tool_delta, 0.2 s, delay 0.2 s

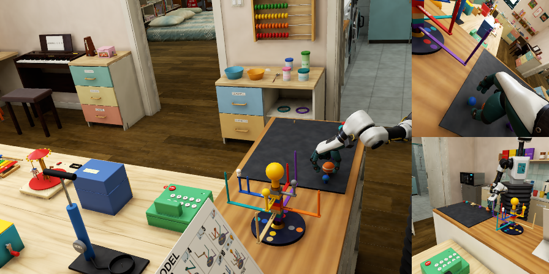R 344 824 1201, 0 100 0, -90 0 44, 44, tips 15 17 124, 23 76 125, 7 76 125, -10 40 66, -21 39 60. Base. Camera 894, -6 46 88, 99 13 0

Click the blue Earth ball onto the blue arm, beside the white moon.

R499501508500500500491t500505500i500495500m500496500r500500500l500500500 B500500500
